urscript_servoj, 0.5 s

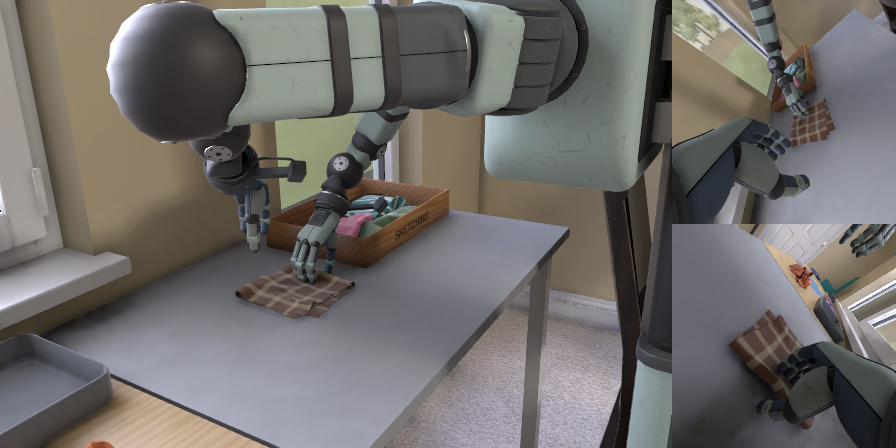R joints 92 4 1 67 -44 -20 -77, 505 -77 755, 2 8 -100, -1 100 8, 43, tips 13 11 105, 18 66 105, 3 68 105, -10 65 102. L joints 99 74 73 129 40 0 -94, 408 184 932, 5 -8 -100, -53 84 -9, 40, tips 12 -13 104, 18 -66 105, 3 -65 106, -10 -66 102. Torso joints 744. Base. Camera -142 781 1223, 54 -77 -33, -83 -56 -4
servoj([1.6056, 0.0669, 0.0104, 1.1615, -0.7745, -0.3555, -1.3356]) # right
rq_move(120) # right
set_thumb([0.013, 0.011, 0.105]) # right
set_index([0.018, 0.066, 0.105]) # right
set_middle([0.003, 0.068, 0.105]) # right
set_ring([-0.010, 0.065, 0.102]) # right
servoj([1.7295, 1.2878, 1.2786, 2.2432, 0.6960, -0.0019, -1.6483]) # left
rq_move(129) # left
set_thumb([0.012, -0.013, 0.104]) # left
set_index([0.018, -0.066, 0.105]) # left
set_middle([0.003, -0.065, 0.106]) # left
set_ring([-0.010, -0.066, 0.102]) # left
set_torso([0.744])
set_base([0.000, 0.000, 0.0000])

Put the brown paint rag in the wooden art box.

servoj([1.5893, 0.0653, 0.0182, 1.1480, -0.7754, -0.3546, -1.3348]) # right
rq_move(141) # right
set_thumb([0.012, 0.016, 0.105]) # right
set_index([0.018, 0.065, 0.106]) # right
set_middle([0.003, 0.064, 0.105]) # right
set_ring([-0.010, 0.064, 0.102]) # right
servoj([1.7302, 1.2872, 1.2789, 2.2431, 0.6967, -0.0024, -1.6469]) # left
set_thumb([0.012, -0.013, 0.105]) # left
set_ring([-0.010, -0.067, 0.102]) # left
